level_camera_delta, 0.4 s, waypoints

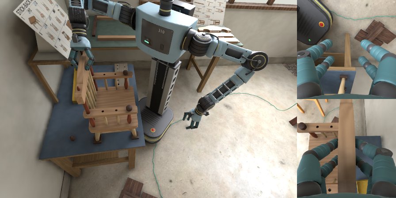R -267 470 553, 9 77 -63, -99 -1 -15, 19, tips 19 -17 131, 19 18 131, -19 18 131, -19 -18 130. L 343 851 504, -20 98 -4, 18 0 -98, 50, tips 19 33 131, 19 -33 131, -19 -33 131, -19 33 131. Base. Camera 1595, 7 77 63, 100 -9 0

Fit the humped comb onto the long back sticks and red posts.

R500500500500499500508t500495500i500505500m500505500r500495500 L500500500500500500499t500500500i500500500m500500500r500500500 B500500500
